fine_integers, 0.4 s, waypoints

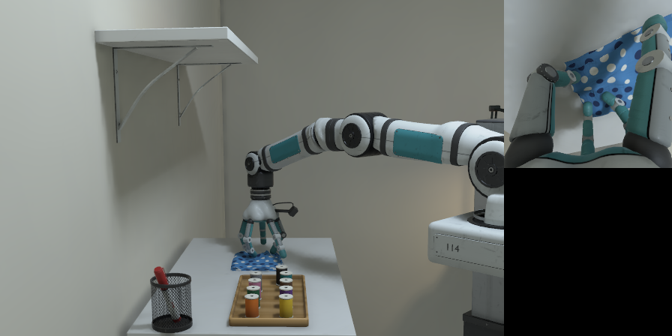R 30 -738 967, 4 4 -100, 89 -46 1, 49, tips 0 -33 145, 104 -34 137, 19 26 145, -19 26 145, -104 -34 137. Camera 1167 538 1410, -65 -75 -12, -75 66 -2
2988,-73805,96665,-26680,-16293,-796,4919,0,-3271,14479,10383,-3406,13665,1946,2641,14539,-1918,2595,14526,-10361,-3369,13686

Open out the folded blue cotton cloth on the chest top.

3008,-74087,96665,-26688,-16299,-791,4573,0,-3048,14480,9751,-3198,14084,1793,2457,14545,-1912,2565,14526,-9734,-3161,14102
